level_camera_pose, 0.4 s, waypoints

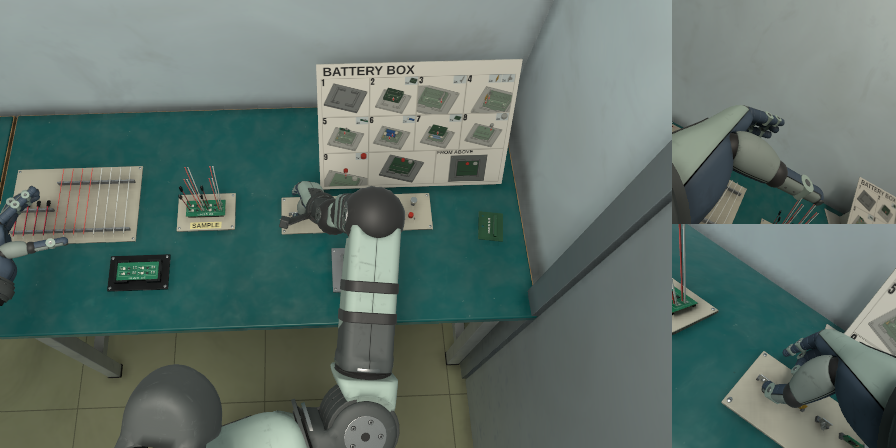R -83 1240 582, -37 93 -2, -7 -1 100, 24, tips 13 22 104, 13 81 106, 5 37 62, -8 34 55. L -455 892 402, 80 9 59, 58 13 -80, 81, tips 13 10 103, 18 -89 104, 3 -89 105, -11 -90 102. Base. Camera 1279, 0 92 40, 100 0 0
R479810395463593498493499600024t500500500i500500500m500500500r500500500 L386723350580509559558513420081t500500500i500500500m500500500r500500500 B500500500

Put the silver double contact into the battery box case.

R479812396463593499496500600018t500503500i500490499m500500501r500501500 L387723350580509559558514420081
